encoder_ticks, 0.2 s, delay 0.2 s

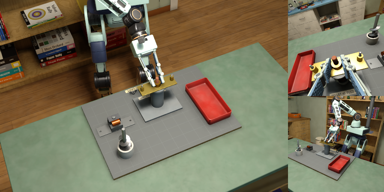R joints 44 57 61 122 27 -38 112, 651 92 166, 79 20 -57, 24 -97 0, 29. Torso joints 383. Base. Camera 1741 -119 1388, -64 9 -77, 18 98 -3
2551,2694,2740,3441,2360,1611,3323,29,383,0,0,2048

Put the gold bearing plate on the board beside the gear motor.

2564,2624,2764,3444,2422,1653,3315,0,383,0,0,2048
